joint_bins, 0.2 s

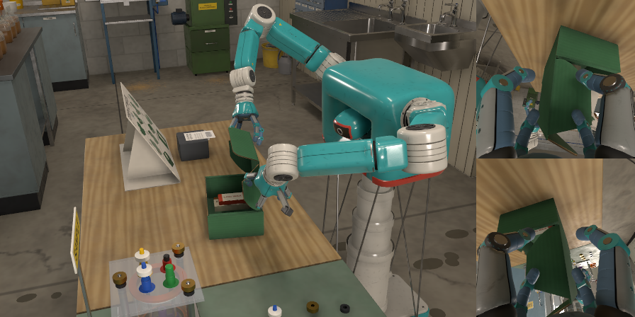R joints 125 59 -120 116 -44 25 121, 440 -86 172, 13 56 -82, -32 81 50, 71, tips 0 -43 123, 43 0 123, 0 42 123, -43 0 123. L joints 87 73 -86 88 -34 64 68, 499 235 170, -6 -71 -70, 60 54 -59, 72, tips 0 43 123, 43 0 123, 0 -42 123, -42 0 123. Torso joints 374. Base. Camera 874 1257 777, -26 -87 -43, -95 30 -3

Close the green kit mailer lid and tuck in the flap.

149 109 108 130 124 112 159 145 128 128 128 128 128 128 128 128 128 128 128 128 134 137 120 150 119 98 149 145 128 128 128 128 128 128 128 128 128 128 128 128 128 128 128 128
